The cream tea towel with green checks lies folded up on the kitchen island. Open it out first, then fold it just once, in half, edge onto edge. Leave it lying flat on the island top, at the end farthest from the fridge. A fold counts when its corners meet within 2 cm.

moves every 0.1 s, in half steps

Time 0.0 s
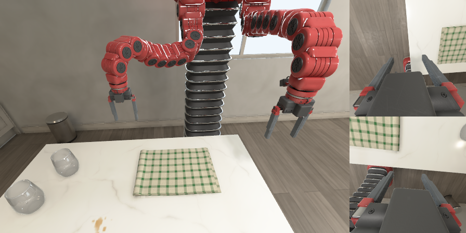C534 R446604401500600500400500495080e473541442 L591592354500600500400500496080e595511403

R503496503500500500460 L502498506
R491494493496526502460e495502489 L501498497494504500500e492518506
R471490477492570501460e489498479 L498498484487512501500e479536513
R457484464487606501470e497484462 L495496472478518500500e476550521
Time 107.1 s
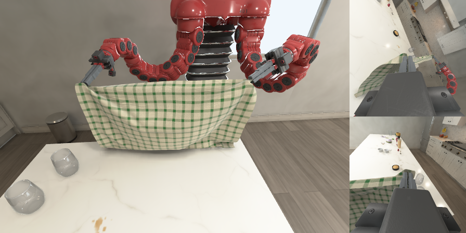C534 R424553379477531408403500524002e449567477 L564550373421531448450418528002e638568432

R506558396499516503500 L507556387464466472500
R506562394496518502500 L507558387466468471500
R506556394494520502500 L507558387467468473500
R505558396491520504500 L506556389469468472500
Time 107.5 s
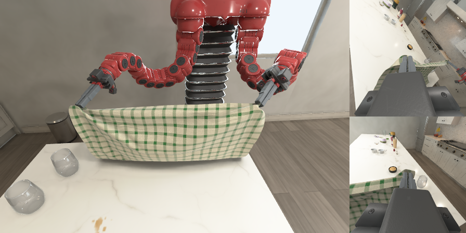C534 R424564360469530410405500533002e458574460 L565561353438531428431435532002e629574432

R505558398489522505500 L507558391471470473500
R505568403491522504500 L507564397476472473500
R507574406495522504500 L507574402481476475500
R505584413499522503500 L506586411487480479500
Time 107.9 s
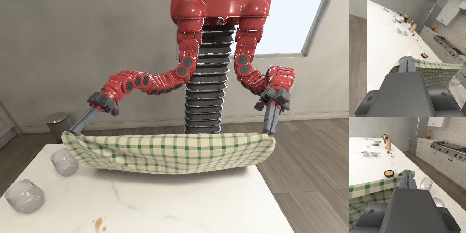C534 R425576342458524412410500543002e471581443 L566572333454528415418451528002e616580430

R505592422500520500500 L507594417492484482500
R505596435500518500500 L506602430496486486500
R506596448500516500500 L502604447499488487500
R505590465502512499500 L501596465
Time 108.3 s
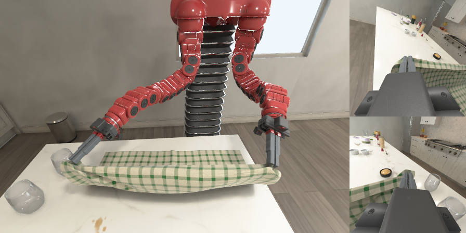C534 R425593329449524417415500552002e484585429 L566590320464529411412460523002e604586426

R507578480504510498500 L499582483500494494500
R504560509510506494500e526492478 L502566510505496487500
R502540536521504487500e501492508 L500546541510498476500e492498523
R500518567528500480500e469492541 L502526573521498467500e505474533
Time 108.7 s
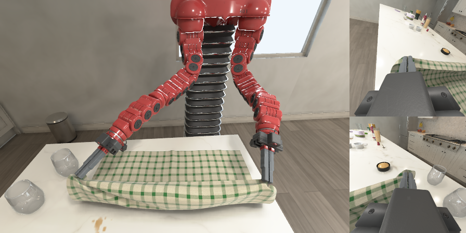C534 R426605328447530421417500555002e489585425 L566603319468534411408466520002e601591428

R501510591534496477500e445492562 L501514597529500460500e513468527
R502516610534490477500e429496584 L501518612538498460500e511468521
R506530619535484479500 L506536619543498463500
R509552620536480478500 L507554616547496467500
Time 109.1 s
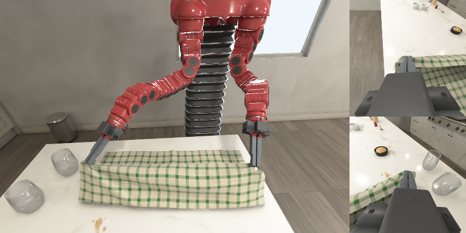C534 R426608345455551427415499552002e478585439 L566608338479556420402485515002e604586433

R506568619538478478500 L505566611547496472500
R504574609540476477500 L504578602545492477500
R503578596543474478500 L501580591542490482500
R502582584546470481500 L502586577538488486500
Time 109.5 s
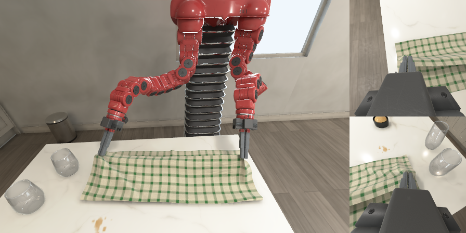C534 R427621364472572436408499540002e468585451 L566620356492577436400496509002e601585435

R502578568545470483500 L502586562533486491500
R503554544532480489500 L502562542
R507526523517490493500 L500530522510494498500
hold
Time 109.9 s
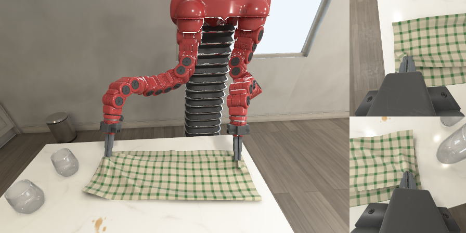C534 R427632372486585450404500527002e465583447 L565632364499585448400500502002e597588436

hold
R501494502
hold
hold
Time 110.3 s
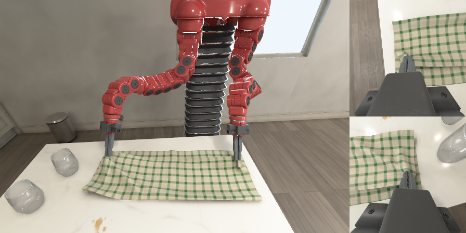C534 R427632373486586450404500527002e465582447 L566632364499585448400500502002e597588436

hold
hold
hold
R502464490493492503500 L504466509497502499500
R502434480484486504500 L504436520493506499500
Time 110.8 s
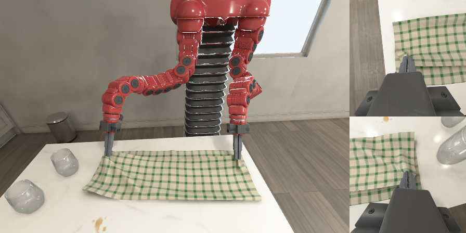C534 R427631372486585449403500526002e464582447 L566631364499585448400500502002e597587436

R502416478480480504500 L508420534491508499500
R502428488484478502500 L505430548e535466507
R503472512494482500500 L505472554503502501500e532476510
R503518533504486498500 L504518557511498500500
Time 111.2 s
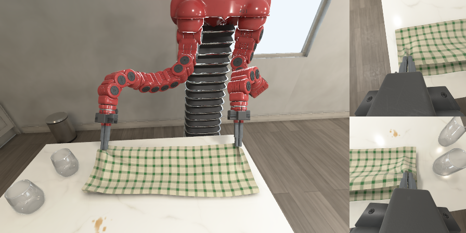C534 R427620370492580441401500513002e460579449 L566620372497584445400500505002e603582437

R502552547512490497500 L502552551517496499500
R501564549516492498500 L502566547517494499500
R503568544516492498500 L502568540517492499500
R503564538514492498500 L502566536513492499500
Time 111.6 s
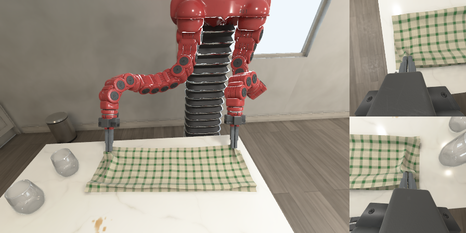C534 R427631378496585448400500508002e459583453 L566632380499589454400500502002e604587440

R505552528 L500554526508494499500
R508536518 L497540519
R512526508 L492526508
R511520500501500502500 L492520501
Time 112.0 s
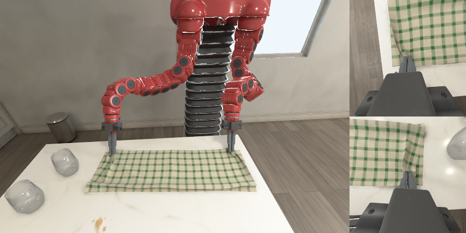C534 R428639381497587450400500506002e460587454 L565639383501590456400501500002e602591442

R506516498 L497514499
R497512499 L506510500
R494506500
L507500501501500502500
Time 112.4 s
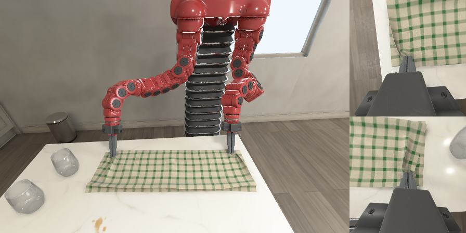C534 R428641380497587450400500506002e461588453 L566641382501590456400500500002e602593442

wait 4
L501498502
hold
R500496500 L500500500
hold
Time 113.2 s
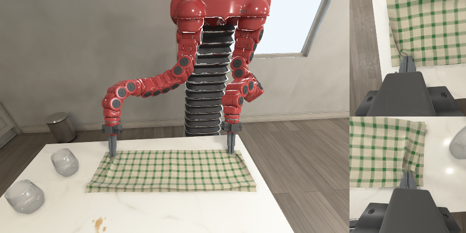C534 R427641380497587450400500506002e461588453 L566641382500590457400500500002e602593442

L501498502
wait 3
R503498501 L501500502
R503500501 L501502502
hold
hold
R501500502500500500536 L503502501500500500536
